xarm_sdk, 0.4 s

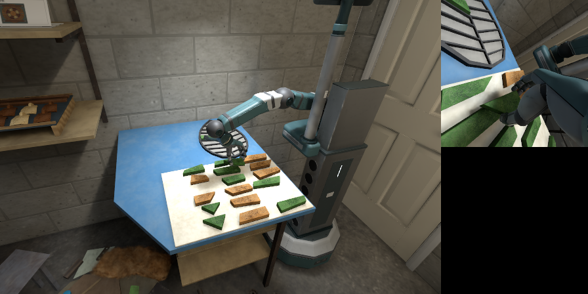R -24 546 68, -18 -11 -98, 41 -91 2, 56, tips 15 12 124, 21 83 125, 4 82 125. Base. Camera -824 915 711, 79 -28 -54, -32 -95 2
arm.set_servo_cartesian([-24.1, 545.7, 67.8, 178.6, 11.9, 23.7])
arm.set_gripper_position(497)
arm.move_thumb(14.6, 11.7, 124.1)
arm.move_index(21.5, 83.4, 125.5)
arm.move_middle(3.8, 82.3, 125.1)
base.move(0.0, 0.0, 0.0)

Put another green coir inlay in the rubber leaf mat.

arm.set_servo_cartesian([-23.3, 545.9, 68.3, 178.7, 12.1, 23.6])
arm.set_gripper_position(365)
arm.move_thumb(14.4, 21.9, 123.1)
arm.move_index(20.5, 76.0, 124.8)
arm.move_middle(4.5, 78.4, 124.3)
base.move(64.2, 0.0, 0.0)
